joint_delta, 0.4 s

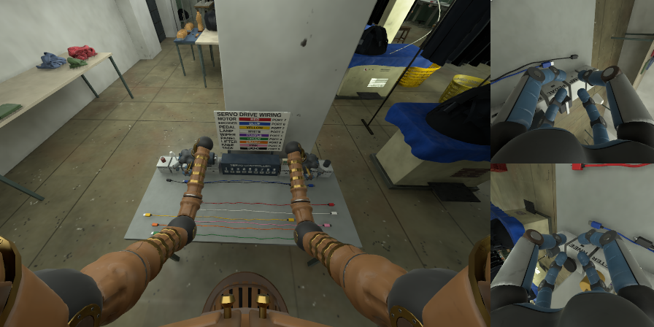R joints -1 24 2 79 -41 -96 -57, 733 -424 149, 5 -64 -77, 66 60 -45, 38, tips 0 -29 179, 29 0 179, 0 29 179, -29 0 179. L joints 1 27 -6 77 -38 -100 -55, 751 383 168, 7 64 -77, -64 62 46, 39, tips 0 29 179, 29 0 179, 0 -30 179, -29 0 179. Torso joints 532. Base. Head 0 50. Camera 116 0 972, 64 0 -77, 0 -100 0

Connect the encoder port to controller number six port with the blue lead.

R503501502478499512516501t500500500i501500500m500500500r501500500 L501503502469501518519499t500500500i500500500m500500500r500500500 B500500500
